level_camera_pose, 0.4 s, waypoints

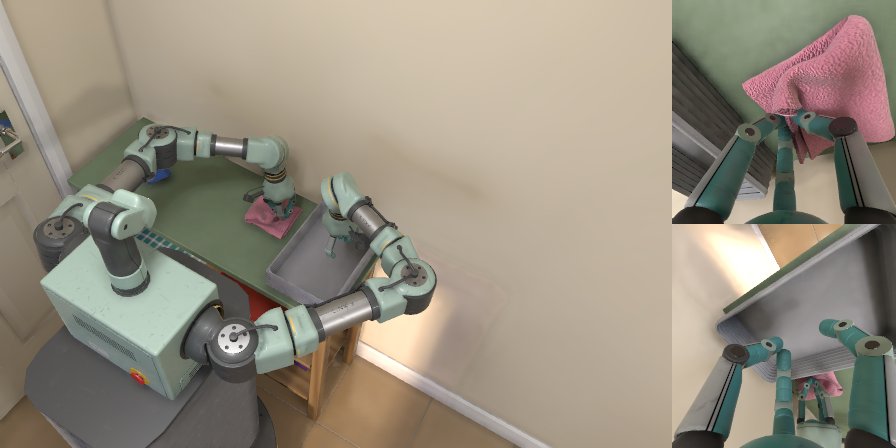R 105 1250 911, 10 98 17, -100 10 2, 32, tips 0 -10 147, 46 26 147, -9 5 147. L -56 1350 1060, 15 99 -9, -85 17 50, 4, tips 0 19 147, 5 0 148, -6 -1 149. Base. Camera 1388, 6 79 61, 100 -7 0
R526812478510598517400510502032t500500500i500500500m500500500 L486837515515599491415517550004t500500500i500500500m500500500 B500500500

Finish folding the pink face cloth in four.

Rt500499500i499500500m500500501 L486837515515599491415517550008t500504499i502496500m498497500
